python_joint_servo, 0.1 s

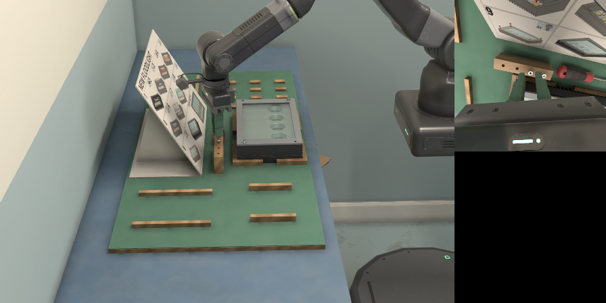R joints -15 58 63 0 59 -3, 678 103 102, 0 0 -100, 31 -95 0, 18. Torso joints 526. Base. Camera 618 1711 932, 2 -87 -49, -100 -1 -3
arm.servo_j([-0.269, 1.015, 1.097, 0.002, 1.030, -0.052])
arm.gripper.move(0.018)
torso.move(0.526)
base.move(0.000, 0.000, 0.000)

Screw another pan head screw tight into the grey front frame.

arm.servo_j([-0.269, 1.020, 1.102, 0.002, 1.019, -0.051])
